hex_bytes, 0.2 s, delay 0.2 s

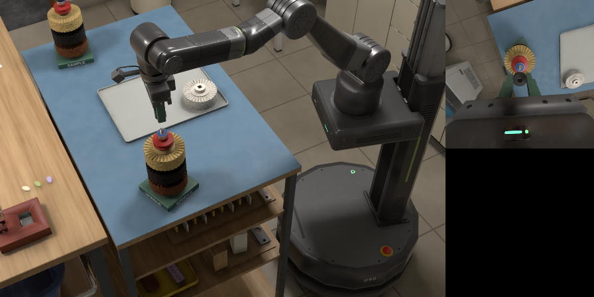R -179 1119 1138, 0 100 0, -32 0 95, 27. Base. Camera 1428, -1 74 67, 100 2 0

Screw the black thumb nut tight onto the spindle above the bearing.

8068038CC800800800FFF800800800
